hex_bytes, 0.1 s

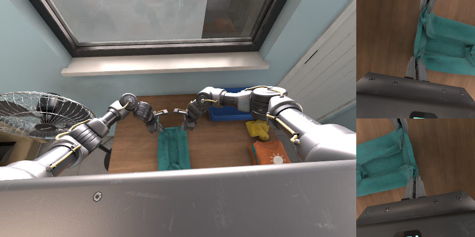R 28 778 362, -32 95 -5, -5 3 100, 4. L -100 778 351, 32 95 -1, 5 -3 -100, 5. Base. Camera 854, 0 88 48, 100 0 0

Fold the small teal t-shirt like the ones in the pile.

81A7907B67DA8207F4FDE81986E7B381F81780AFBD800800800
